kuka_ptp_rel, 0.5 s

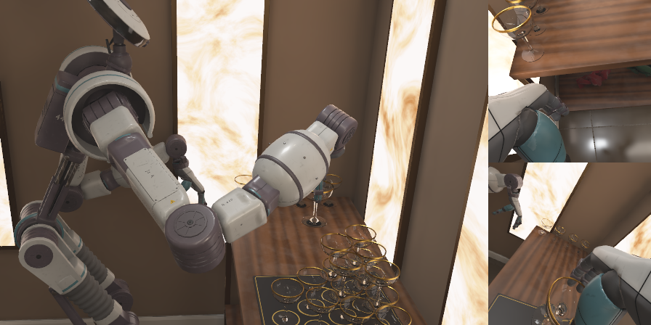R joints 54 70 -10 109 102 -85 -37, 593 -410 1093, 1 0 -100, 41 91 0, 73, tips 22 13 153, 30 107 155, 6 105 154. L joints 5 14 4 137 24 -104 23, 365 210 747, -42 -26 -87, -89 -8 46, 119, tips 21 14 152, 30 -130 154, 6 -130 154. Torso joints 467. Base. Camera -86 -1654 1732, 32 87 -38, 94 -33 4

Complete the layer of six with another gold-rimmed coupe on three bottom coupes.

R: PTP_REL {A1 -19.62, A2 3.78, A3 18.73, A4 -1.81, A5 5.86, A6 -3.32, A7 -11.48}
R: GRIP(58.3)
L: PTP_REL {A1 -0.10, A2 -0.03, A3 -0.11, A4 -0.26, A5 -0.11, A6 0.17, A7 -0.05}
SET_torso({t1 1.4})
